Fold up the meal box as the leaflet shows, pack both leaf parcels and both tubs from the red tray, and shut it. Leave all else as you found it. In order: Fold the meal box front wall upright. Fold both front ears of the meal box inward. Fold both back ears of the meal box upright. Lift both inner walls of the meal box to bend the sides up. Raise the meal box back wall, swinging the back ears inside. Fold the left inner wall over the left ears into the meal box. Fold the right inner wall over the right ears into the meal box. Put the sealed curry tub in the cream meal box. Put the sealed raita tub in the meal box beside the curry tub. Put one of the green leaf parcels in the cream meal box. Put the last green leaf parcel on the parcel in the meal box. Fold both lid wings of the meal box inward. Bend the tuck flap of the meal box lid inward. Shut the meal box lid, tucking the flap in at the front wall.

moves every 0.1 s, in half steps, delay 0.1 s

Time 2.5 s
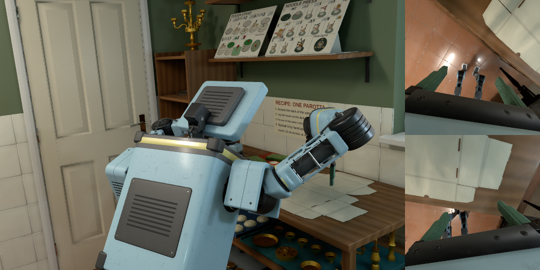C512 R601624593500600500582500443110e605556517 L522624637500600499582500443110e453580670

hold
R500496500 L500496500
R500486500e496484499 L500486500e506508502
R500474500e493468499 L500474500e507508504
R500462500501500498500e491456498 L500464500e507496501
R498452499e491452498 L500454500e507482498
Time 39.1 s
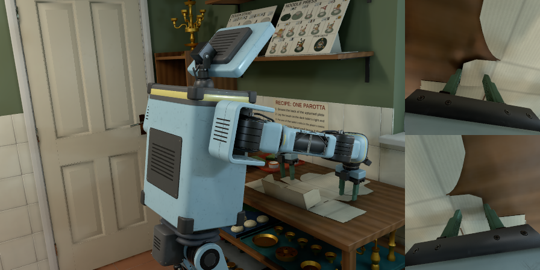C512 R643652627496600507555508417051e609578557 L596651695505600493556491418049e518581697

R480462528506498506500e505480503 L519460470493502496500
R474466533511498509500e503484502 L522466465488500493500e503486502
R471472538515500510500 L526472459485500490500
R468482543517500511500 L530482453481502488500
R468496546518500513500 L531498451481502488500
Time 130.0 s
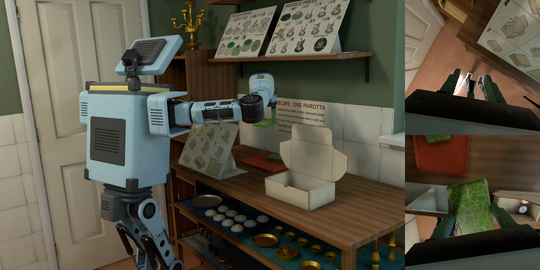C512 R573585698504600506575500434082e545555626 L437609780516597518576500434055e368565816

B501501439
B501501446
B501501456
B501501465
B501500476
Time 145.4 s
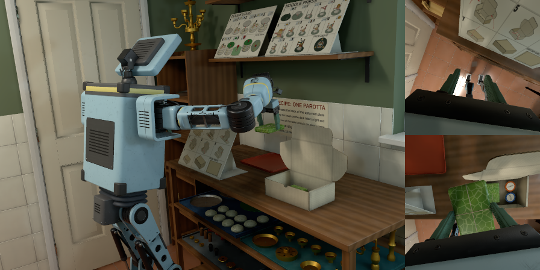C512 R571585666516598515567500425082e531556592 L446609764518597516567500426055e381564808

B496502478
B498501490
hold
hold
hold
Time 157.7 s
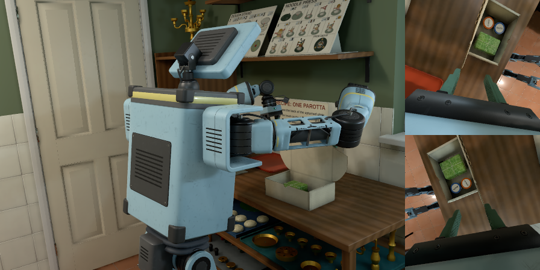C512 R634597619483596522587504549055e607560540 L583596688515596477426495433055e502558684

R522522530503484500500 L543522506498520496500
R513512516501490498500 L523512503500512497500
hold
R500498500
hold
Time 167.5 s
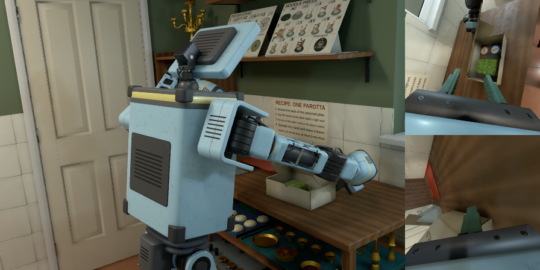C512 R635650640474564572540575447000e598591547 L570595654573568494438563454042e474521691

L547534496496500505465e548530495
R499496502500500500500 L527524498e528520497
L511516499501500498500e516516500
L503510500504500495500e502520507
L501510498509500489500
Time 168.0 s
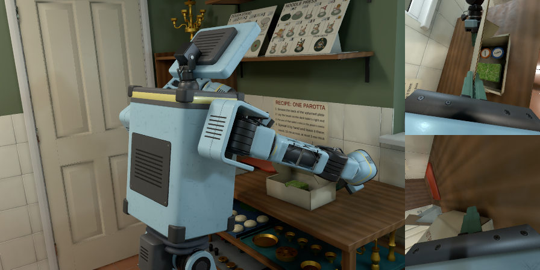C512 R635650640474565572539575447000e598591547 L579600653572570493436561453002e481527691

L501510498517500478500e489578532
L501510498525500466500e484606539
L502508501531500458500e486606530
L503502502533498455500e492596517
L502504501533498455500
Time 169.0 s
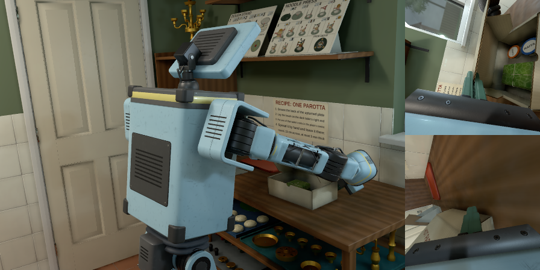C512 R635650640474565572539575447000e598591547 L580605654599509513491599494002e477571697

L503506500532500457500
L503506500528500461520
L498500499507500491500e504508495
L488494496484500523537
L472490493470500540500
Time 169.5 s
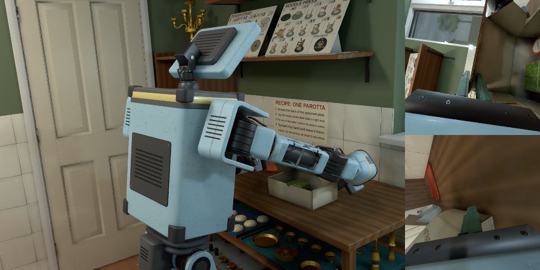C512 R635650640474565572539575447000e598590547 L580605654598485513514599510029e477577696

L455488489468500543519e466438527
L441476491469500545500e459422526
L435466494471498543505e454412522
L463448501476496540500e474400510
L501438508481492536504e501390496
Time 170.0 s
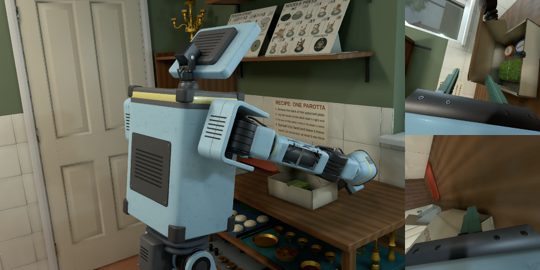C512 R635650640474564572539575447000e598591547 L566599652596527512475595482060e468556702

L538438500483490538500
L560448486483490538504
L572468471483488538500
L574484459483488538505
L572498448483488540500
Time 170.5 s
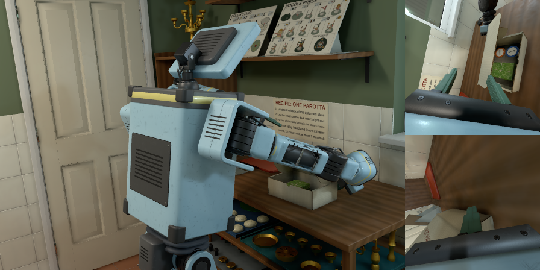C512 R635650640474565572539575447000e598591547 L579586649580559513448578465073e485532691

L566510443483488538504
L560522435483490538500
L551532433483490538500
L531524451487492526500e558508446
L511510480
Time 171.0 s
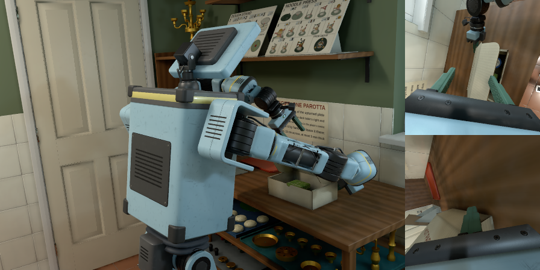C512 R635650640474565572539575447000e598591547 L595591632553584508430549449077e507530672

hold
hold
hold
hold
hold
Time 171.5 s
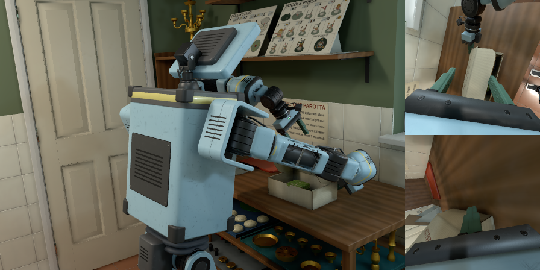C512 R635650640474565572539575447000e599591547 L596591631552585508430548448077e507530672

L502502501
hold
hold
hold
R500502497 L506504502
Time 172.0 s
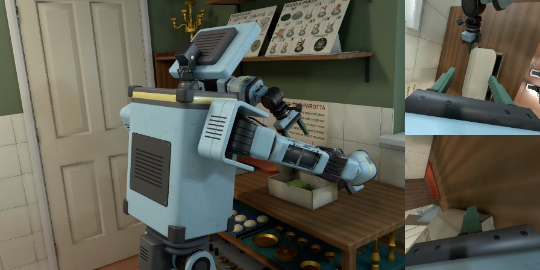C512 R635650640474565572539575447000e599591547 L596592632552585508430548448077e507530672

R499504494500502500500 L512508504500502500500
L513512506
L513512506
L506520499
L495530493
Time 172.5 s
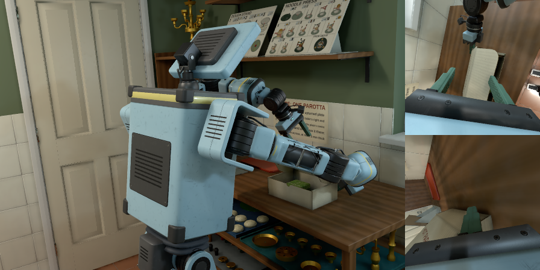C512 R635651639475565572539575446000e599591546 L598595633552585507429548448077e509533672

L489532488
L486530486
L486528486
L484530488
L487532490
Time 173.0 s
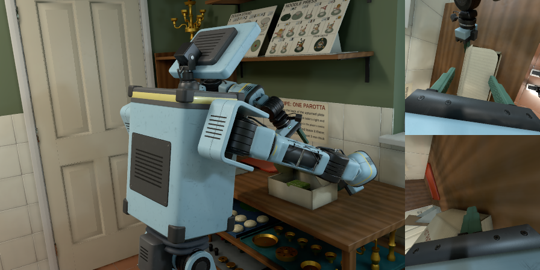C512 R635651639475565572539575446000e599591546 L594602629552585507429548448077e509535672

L491534493e504508498
L494534495
L498534499500502500500
L503538500
L506536505
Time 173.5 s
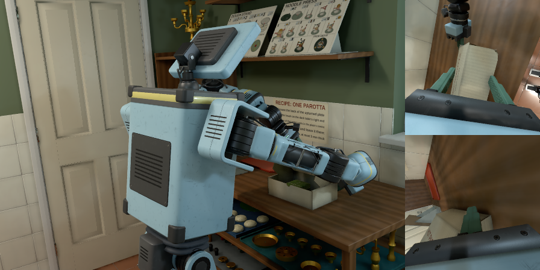C512 R635651639475565572539575446000e599591546 L593612628552585506428547449077e510539672

L509534507
L511534509
L515532510
L517532511
L520530513
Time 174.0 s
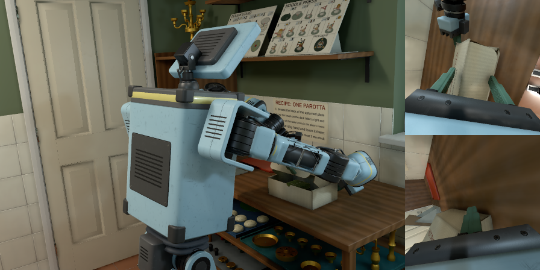C512 R635651639475565572539575446000e599591546 L596620630552585506428547449077e512546672

L518528512
L511528509e506514492
L503532502500500500488
L500528500491500511500
L497526498484500523488
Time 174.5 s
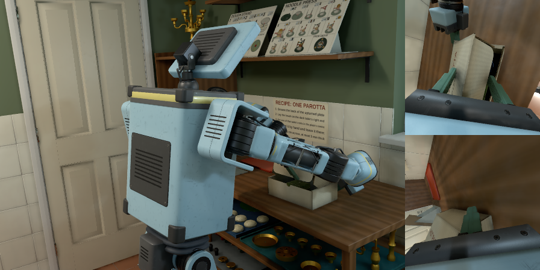C512 R635650639475564572539575446000e598591546 L598627632549587504427544448066e514550671

L494530498484498523500
L491532495488500518511
L483522489492500514500
L477510484493500509511
L474508482495500506500
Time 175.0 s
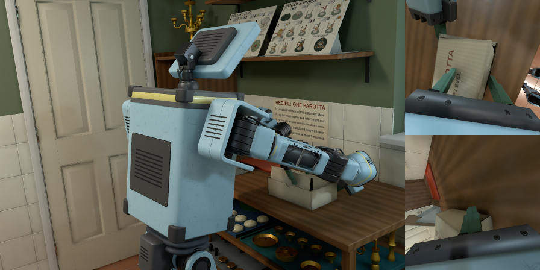C512 R635651639475565572539575446000e598591546 L595632630536593496422528444078e514555670

L474514482496500505500
L482526488
L491534493e505514497
L495538496e507516495
L497534498e505518494
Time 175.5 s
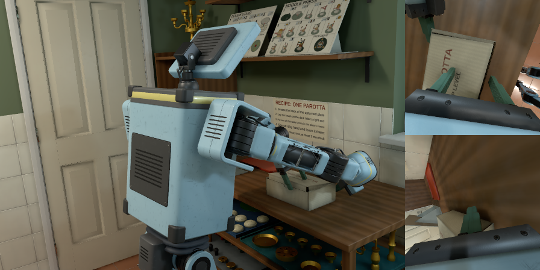C512 R635651639475565572539575446000e599591546 L591639627535594494422526443078e514557670

L498520499
hold
hold
hold
hold
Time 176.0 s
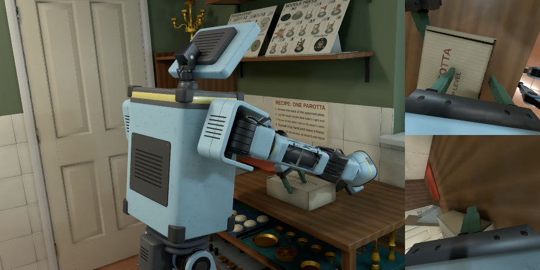C512 R635651639475565572539575446000e598591546 L591640627535594495422526443078e514558670

R517472478 L489468507
R533446455 L475430516498498503500
R533432437495500496500 L462412528496486502500e462438541
R516440431489498494518 L447426534492474504500e454442545
R509444425485498490500 L438436543489464504500e443450549
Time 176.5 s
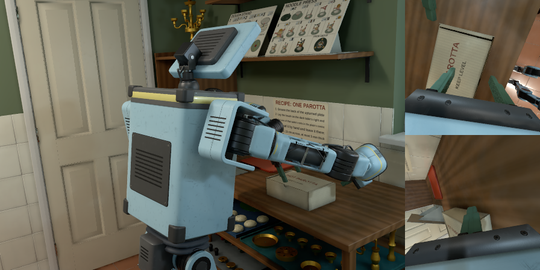C512 R641639627477568570541572444006e604584532 L583626632534594495427523435077e507547678

R503446423483498489531 L431442548489460504500e436456549
R497448421480500489500 L428450552489458504500e430462549
R492454420480500489523 L426458551488456506500e427470547
R491452418480498489500 L425460553486456504500e422472543
R489452424483498489500 L427462549490460503500
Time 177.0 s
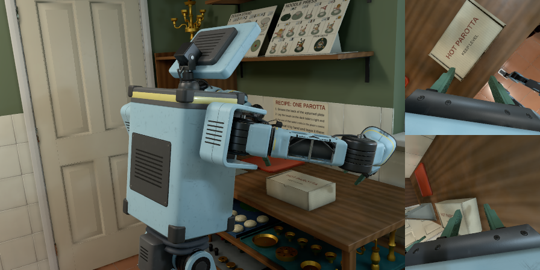C512 R640624606484581557548557433055e607571510 L564612645532595498457513411077e488538691

R492474453 L452480531493474502500
R498492483
hold
hold
hold
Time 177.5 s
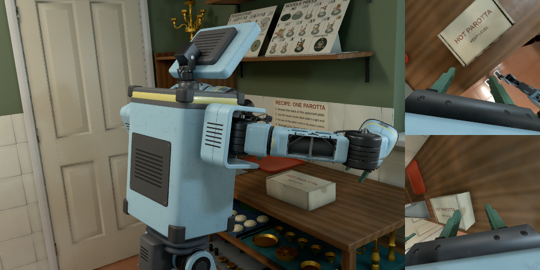C512 R639621600486583554550553431055e607568504 L558610649531595499467510406077e482536694

hold
R499498502 L497498500
R498500503
L499500502
hold
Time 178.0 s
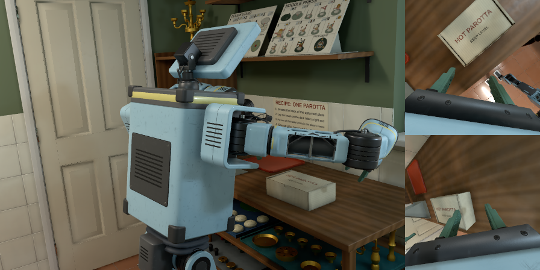C512 R639621600486583554550553431055e607568505 L558609649532595499467510406077e481536694

hold
hold
hold
hold
hold
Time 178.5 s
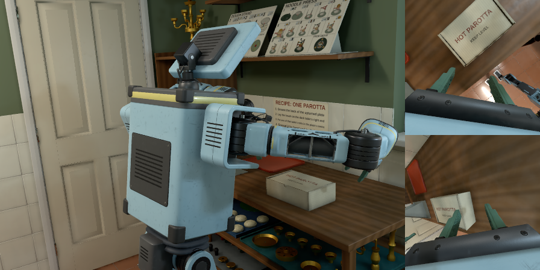C512 R639621600486583554550553431055e607568505 L558609649532595499467510406077e481536694

hold
hold
hold
hold
hold
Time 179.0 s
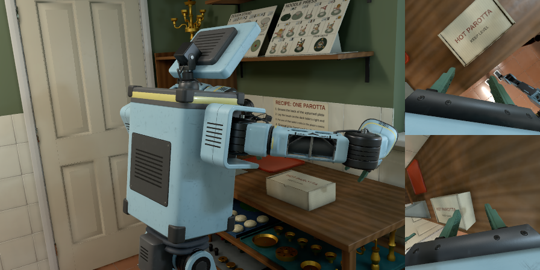C512 R639621600486583554550553431055e607568505 L558609649532595499467510406077e481536694

done
